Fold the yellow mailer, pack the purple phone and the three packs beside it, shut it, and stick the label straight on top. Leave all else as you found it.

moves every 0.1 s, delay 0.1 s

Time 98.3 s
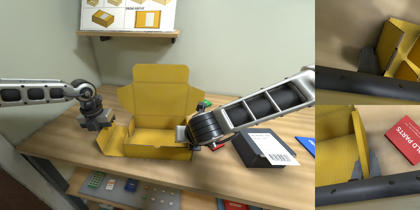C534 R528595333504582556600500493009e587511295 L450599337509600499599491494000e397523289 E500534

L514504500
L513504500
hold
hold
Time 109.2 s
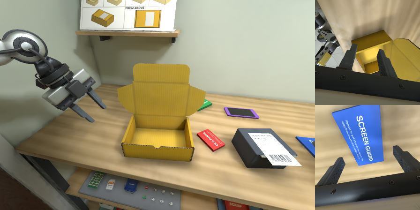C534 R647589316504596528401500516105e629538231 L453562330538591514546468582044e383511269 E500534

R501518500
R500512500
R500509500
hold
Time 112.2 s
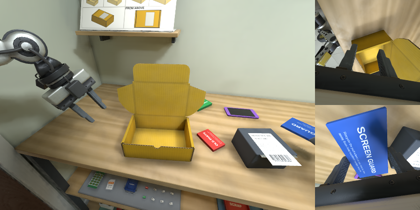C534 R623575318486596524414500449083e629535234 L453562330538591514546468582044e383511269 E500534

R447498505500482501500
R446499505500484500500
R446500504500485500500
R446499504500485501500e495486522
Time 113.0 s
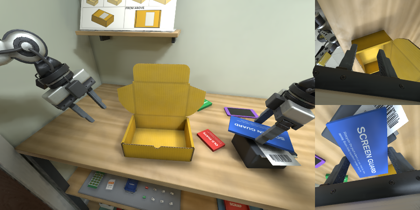C534 R577573322476596513451500413083e626524252 L453562330538591514546468582044e383511269 E500534

R447499504500486501500
R446499505500486500500
R446499506501486500500
R447500506500488501500e472488535
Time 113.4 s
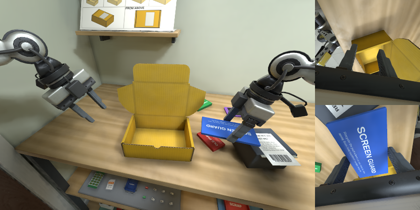C534 R554573324474596508471500404083e617518268 L453562330538591514546468582044e383511269 E500534

R448499506500491501500e468488534
R448500507500493500500e465490533
R447500508501495500500e463493531
R447501509501496501500e460495529
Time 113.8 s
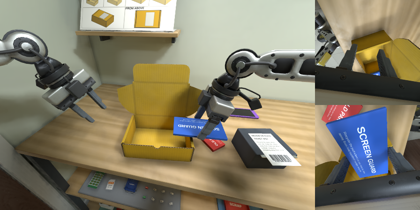C534 R531573327473596503486499401083e604513283 L453562330538591514546468582044e383511269 E500534

R448501510500497501500e458496526
R452506509500497501500
R458517507
R471530505501498500500
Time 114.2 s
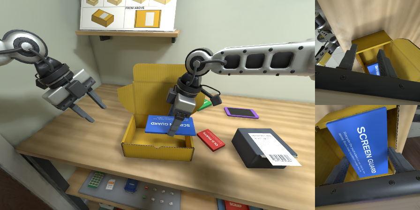C534 R508574331473596502491499400083e586512295 L453562330538591514546468582044e383511269 E500534

R487541503
R498541501
R501533500
R501522500
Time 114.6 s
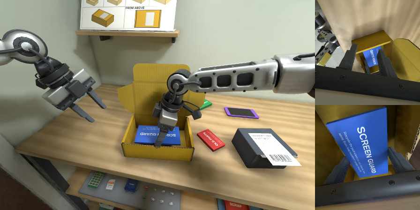C534 R500590332473596502493500400083e578519300 L453562330538591514546468582044e383511269 E500534

R501515500
R500509500500500500514
R500504500500500500512
hold
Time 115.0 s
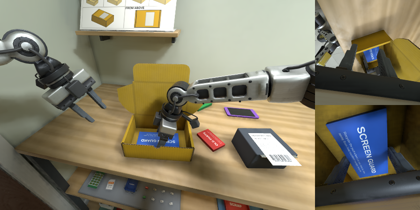C534 R500597332472596502493500400095e578523301 L453562330538591514546468582044e383511269 E500534

hold
hold
hold
R500489500
R500476500
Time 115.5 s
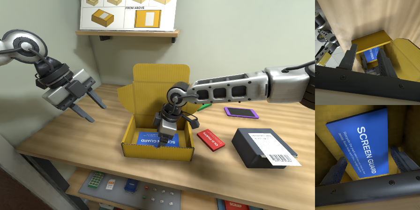C534 R501597332472596502493500400095e578523301 L453562330538591514546468582044e383511269 E500534

R500463500e502479495
R503456498500500500497
R514459491500498498507
R528469482500495496495
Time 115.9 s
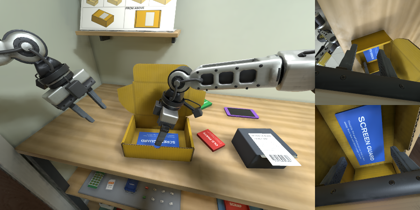C534 R501583332472596502493500400092e579515299 L453562330538591514546468582044e383511269 E500534

R538483476500493495500
R544494473500492495491
R547499471500491495500
R548499471501491494495e537498472
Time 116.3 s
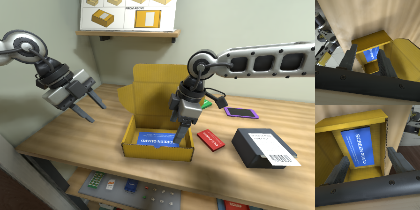C534 R516574323478598501502501400083e592510291 L453562330538591514546468582044e383512269 E500534

R548500471501491494500e534499470
R547500471500491494496
R547499471500492494500
R547499471500492493496
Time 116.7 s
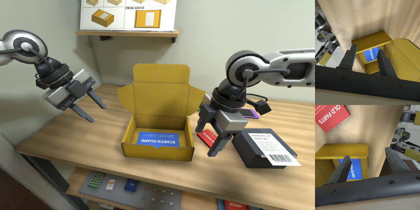C534 R536574310486599500515502401074e608511278 L453562330538591514546468582044e383512269 E500534

R547499471500491493500
R546500472500491494497
R540500476500493495500
R531500482500495495500
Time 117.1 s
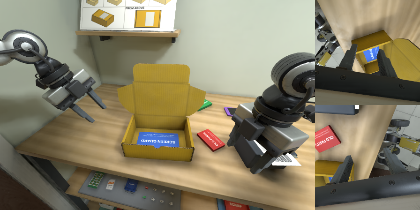C534 R556573298495600500527501404067e621517261 L453562330538591514546468582044e383512269 E500534

R521500487500496496500
R514500491
R508500496500499499500
R503500499500499499503
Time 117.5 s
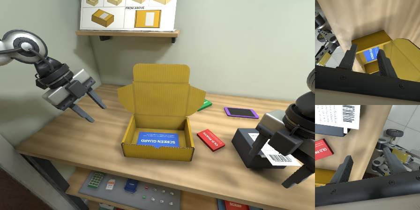C534 R566573291499600500533500406067e626523251 L453562330538591514546468582044e383512269 E500534

hold
R500500500499500500496
hold
hold
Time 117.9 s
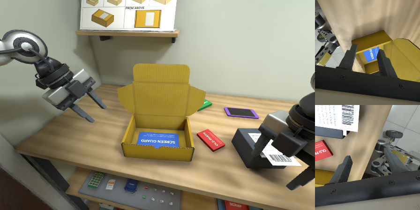C534 R567573291500600500534500406066e626523250 L453562330538591514546468582044e383511269 E500534

hold
B500500507
B501500520
R499500501 L499500500 B501500535
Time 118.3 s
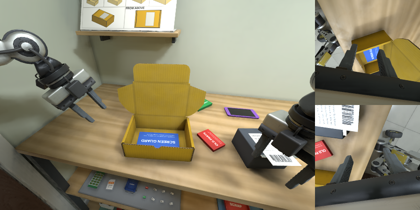C534 R567573291500600499534499406066e626523250 L453562330538591514546468582044e383511269 E500534

B501500548
B501500559
L499500499 B502500567
R499500500 B502500572
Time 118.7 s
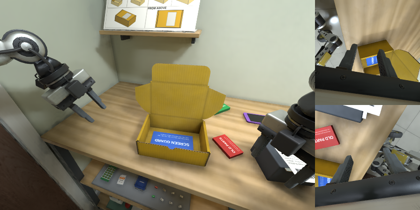C534 R567573291500600499534499406066e626523251 L453562330538591514546468582044e383512269 E500534

B502500574
B502500573
L500500500 B502500569
B502500562
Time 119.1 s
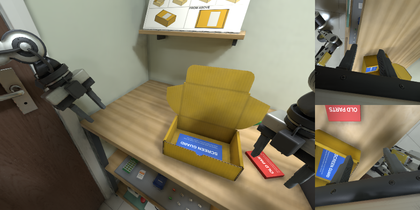C534 R566573291500600499534499406066e626523251 L452562330538591514546467582044e383512269 E500534

B501500552
B501500540
R501500500 L501500500 B501500527
R501500500 B500500513
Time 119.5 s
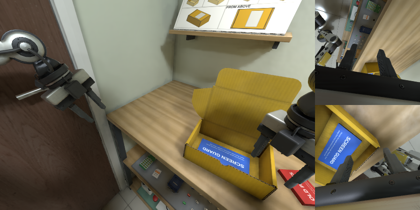C534 R566573291500600499534499406066e626523251 L452562330538591514546467582044e383512269 E500534

R501500499 L502500501
R501500499
hold
hold
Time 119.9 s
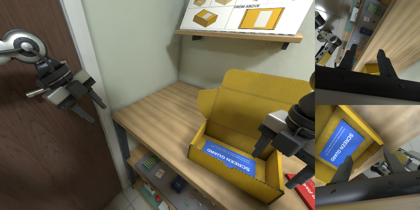C534 R567573291500600499534499406066e626523251 L453562330538591514546468582044e383512269 E500534

hold
R510500497500505500505
R522501495500510500507
R534501492500515500500
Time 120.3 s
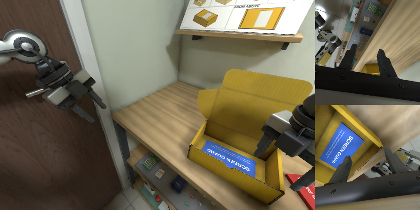C534 R570573290500600499529499404073e627524249 L453562330538591514546468582044e383511269 E500534

R542501490500519500505
R548501488500522500500
R550501488500523499504
R550502488500523499500
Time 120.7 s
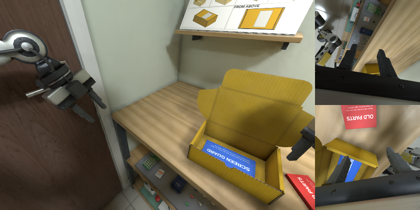C534 R588573286499600500500500400082e629536232 L453562330538591514546468582044e383512269 E500534

R550502488500523499505
R551502487500524499500e494511467
R551502488500524499505e494501471
R551501489500523499500e495493475
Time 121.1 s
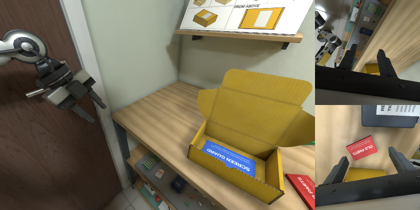C534 R610574280499600500466500406092e627544216 L453562330538591514546468582044e383512269 E500534

R551502492500521500500e496488480
R551504499500517499500e499483492
R551505507500512499500
R548507516500507499500
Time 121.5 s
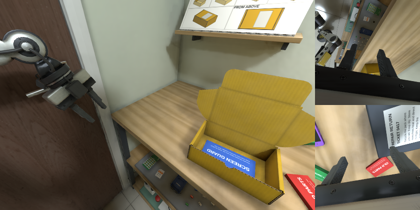C534 R629575278499600500442500418092e626540208 L453562330538591514546467582044e383512269 E500534

R546509523500503499505
R545510525
R545509525500500499500
R545509525501501499497
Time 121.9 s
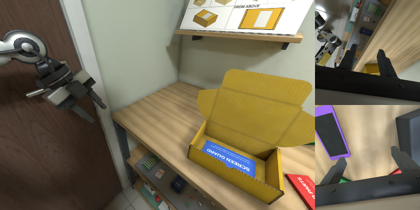C534 R652579286499600499437499423097e628536218 L453562330538591514546468582044e383512269 E500534

R543509525
R536508522500500499500
R528506517500500499500
R520504513
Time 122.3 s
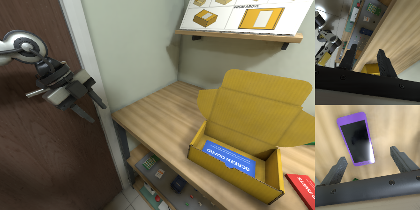C534 R669583295499600500436499424094e629534234 L453562330538591514546468582044e383512269 E500534

R513503509
R506502505
hold
hold
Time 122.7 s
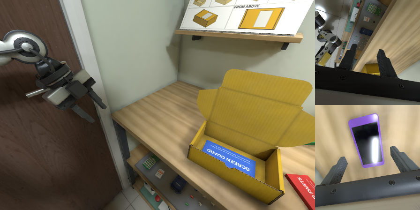C534 R673584298500600500436500424094e629534242 L453562330538591514546468582044e383512269 E500534

R500500501
R500501501
R500507500
R500515499
R500522498
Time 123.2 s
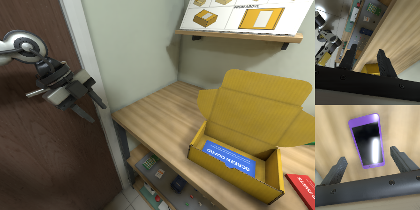C534 R673586298500600500436500423094e629534242 L453562330538591514546468582044e383512269 E500534

R499525498
R499522499
R500517500
R500512501
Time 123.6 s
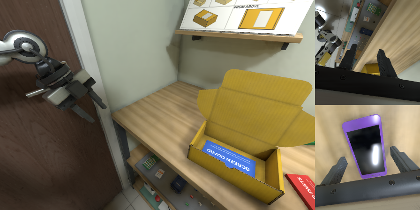C534 R673596298500600500436500424094e629535241 L453562330538591514546468582044e383512269 E500534

R500509500
hold
hold
R500500500
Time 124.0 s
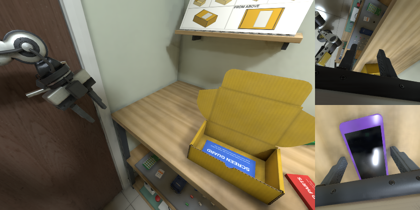C534 R673599298500600500436500423094e629536241 L453562330538591514546468582044e383512269 E500534

R500500500500501500472
hold
hold
hold
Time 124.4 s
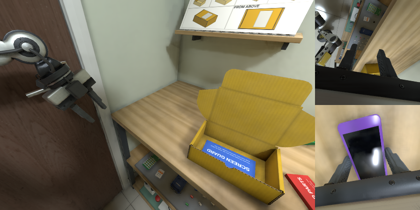C534 R673599298500600500435500424071e629536241 L453562330538591514546468582044e383512269 E500534

R500498501
R500493500500500500494
R500486500
R500479499
R500480500
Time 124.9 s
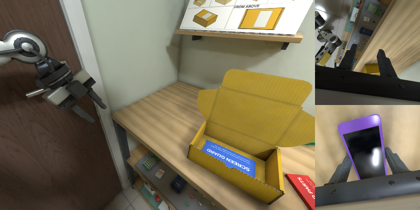C534 R673595298500600500435500424071e629535241 L453562330538591514546468582044e383512269 E500534

R500489500
hold
hold
hold
R497489499
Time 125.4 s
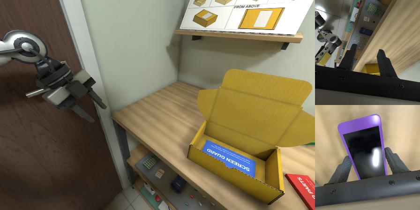C534 R673591298500600500435500424071e629535241 L453562330538591514546468582044e383512269 E500534

R491479496500499500500
R477478488
R464483481500499500500
R456486476e499506457 Le500501500
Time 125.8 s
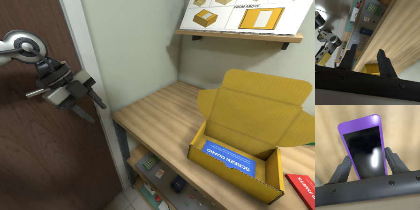C534 R670585296500600500436500423071e629534235 L453562330538591514546468582044e383511269 E500534

R452487475500499501500
R451489475
R451490475499499501500
R450490478499498501500
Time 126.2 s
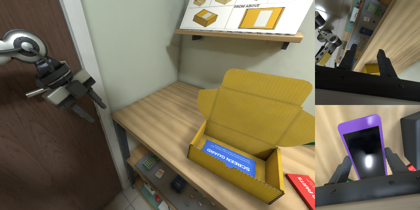C534 R649579285501600500437501423071e628536217 L453562330538591514546468582044e383512269 E500534

R449491482
R447493491500499501500
R446495500500499501500
R445497508499498501500
